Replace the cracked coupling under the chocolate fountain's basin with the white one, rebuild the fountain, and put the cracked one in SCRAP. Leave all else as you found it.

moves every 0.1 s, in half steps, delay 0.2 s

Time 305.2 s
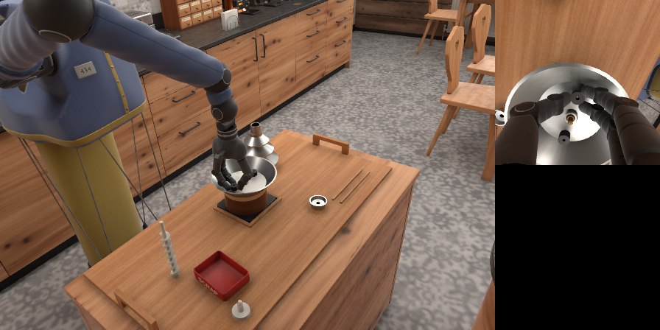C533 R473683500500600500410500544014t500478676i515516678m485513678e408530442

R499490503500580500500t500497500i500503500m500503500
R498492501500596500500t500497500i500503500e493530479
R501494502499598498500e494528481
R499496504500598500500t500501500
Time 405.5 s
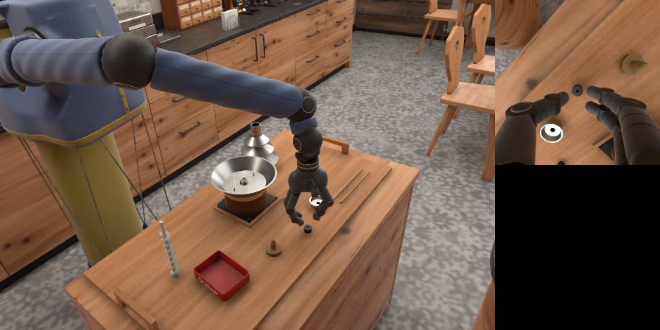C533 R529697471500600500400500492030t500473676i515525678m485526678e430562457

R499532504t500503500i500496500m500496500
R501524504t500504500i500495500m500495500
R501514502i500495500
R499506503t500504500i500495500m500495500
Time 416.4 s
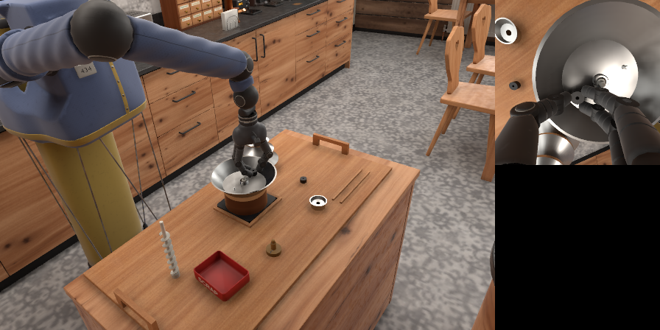C533 R489683519500600500401500483014t500478676i515516678m485513676e421544451

R494498502501596502500
R494500502501596502500e501536489
R494500500498588501500
R494498502498552501500
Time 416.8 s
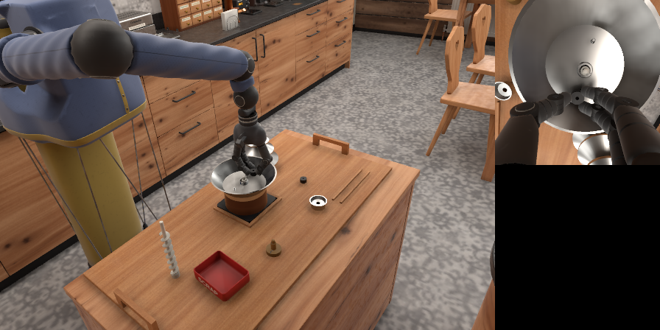C533 R489683519500600501416500555014t500478676i515516678m485513677e420552447

R494500502
hold
hold
R494498502t500507498i500497499m500499500
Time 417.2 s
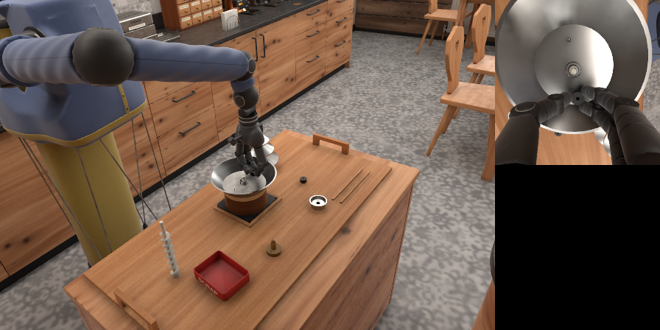C533 R489683519500600500438500579014t500479676i515516678m485514677e420555446

R494496502501492502500t500502500i500499500
R495494504500458500500t500499500i500501500m500501500
R495494504498422501500t500498500i500502500m500502500
R497492503498404501500t500497500i500504500m500504500e506466519
R499492503500400500500t500499499i500503500e504460520
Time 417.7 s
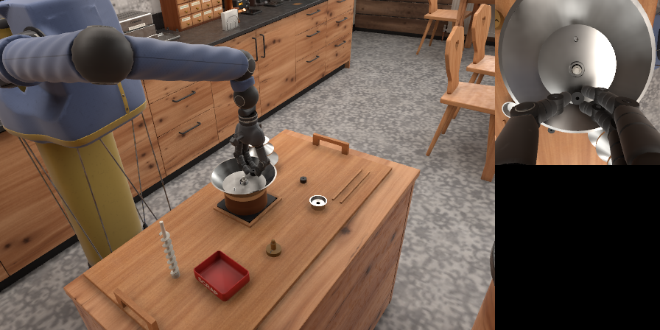C533 R489682519500600500423500564016t500477677i515516678m485515677e420554446

R499494503500402500500t500499499
R499496504500402500500
R501496504498402501500
R501498502498404501500t500501500i500503500m500503500e505466522
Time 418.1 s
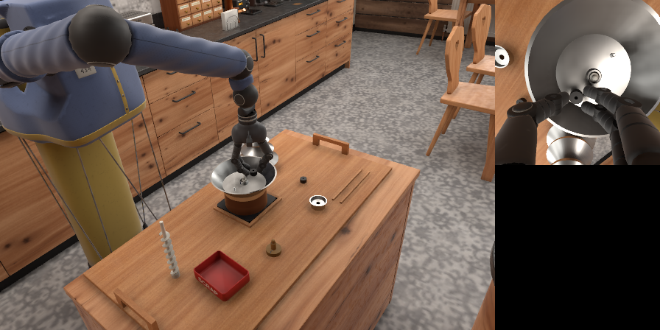C533 R488682519500600500400500495022t500474676i515519678m485518677e421546449

R499496503500404500500t500502500
R499496503500404500500m500504501
R499498503500404500500e503468522
R499498503500404500500
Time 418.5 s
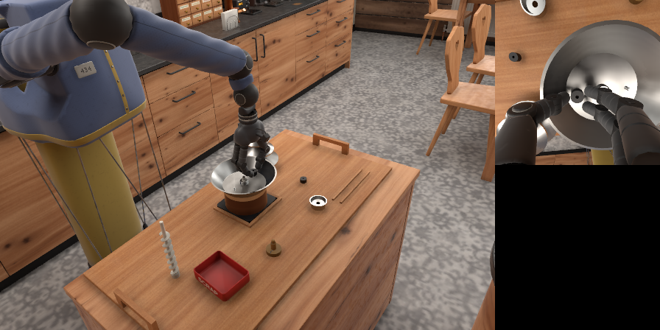C533 R489681519499600500430499429023t500475676i515522678m485520677e422538454

R501496502500402500500
R499498504500402500500
R499500503500400500500t500501500i500498500m500498500e504466532
R499502503500398500500t500504500i500495500m500495500
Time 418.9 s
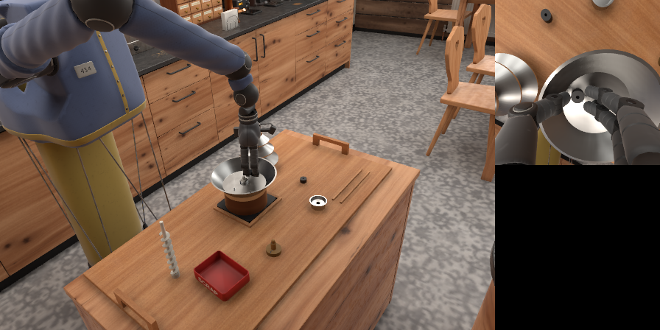C533 R489682519499600500497500400024t500476676i515522678m485522678e423530460

R499502503500400500500
R499502503499426498500t500504500i500495500m500495500
R501500502499468498500t500499500i500495500m500495500
R500500500500494500500t500501500i500499500m500499500
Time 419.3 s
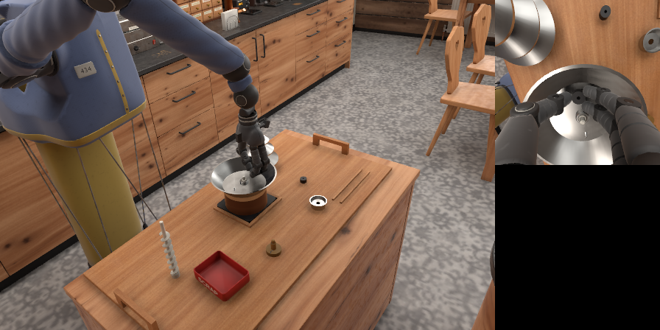C533 R488682519499600500565500424017t500479676i515519678m485518678e424523467

Rt500504499i500497499m500498499
R499500503500528500500t500509497i500496498m500497498
R499500504500568500500t500507497
R501500502500594500500e501538470
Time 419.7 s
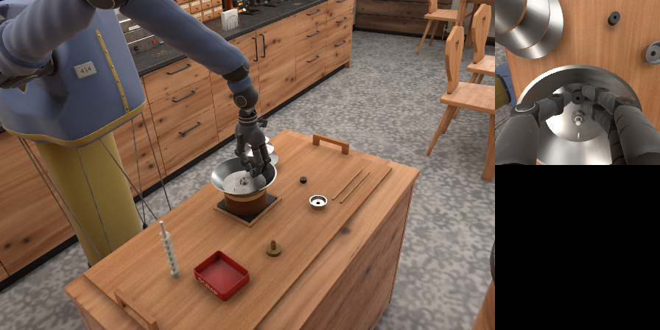C533 R489683519500600500569500428015t500479677i515517678m485516678e424522468

R501498502500602500500t500507498i500495498m500497499
R499498503500602500500t500509497m500497499
R498498501500602500500
R498498501500600500500e499542473
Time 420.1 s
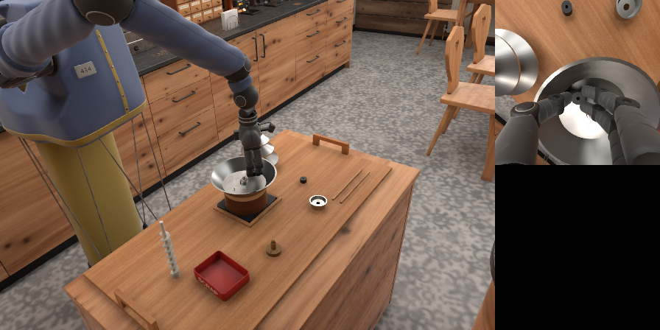C533 R489683519500600500506500400014t500479676i515516678m485515677e423528462

R498500501500598500500
R498498501500598500500
R498498501500598500500e499540479
R496498501500596500500
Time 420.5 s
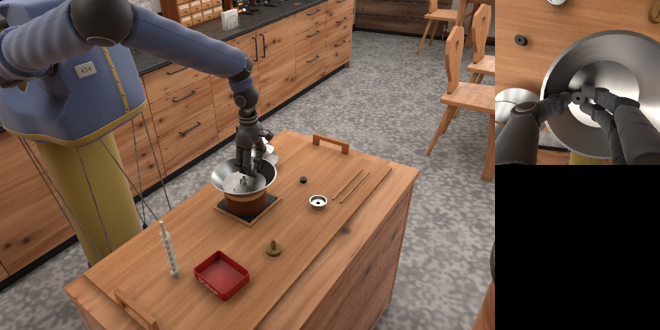C533 R489683519500600500435500424014t500480676i515516678m485515677e422537455

R496500501500596500500
R496498501500596500500e499536484
R496498501501598502500
R494500502501598502500
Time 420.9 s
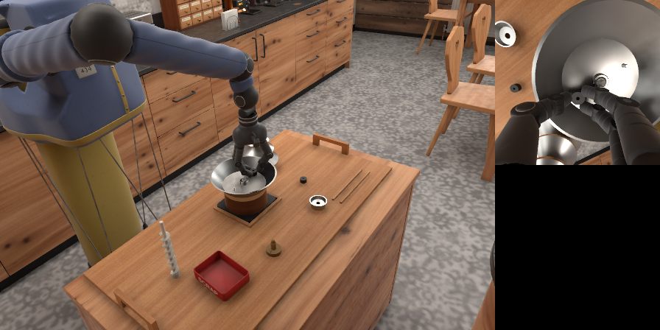C533 R489683519500600500401500487014t500479676i515516677m485515677e421545450

R494500502500596500500e501536489
R494498502498596501500
R495498504501580502500t500505498i500498499m500499499
R495498504501542502500t500501500i500499500m500499500
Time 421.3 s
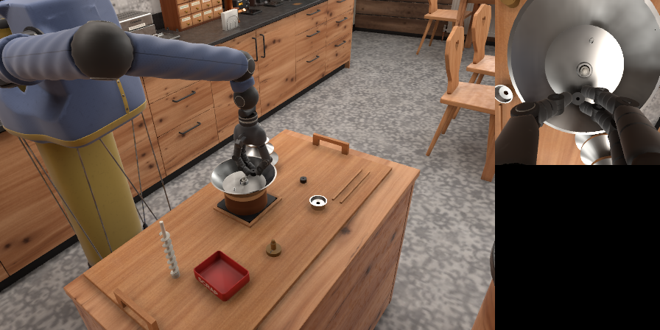C533 R489683519500600500418500558014t500479676i515516677m485515677e421552447

R495496504498498501500t500499500i500501500m500501500
R495494504498448501500t500497500i500503500m500502500e503480509
R495492504500414500500t500497500i500503500m500503500
R497492503500402500500
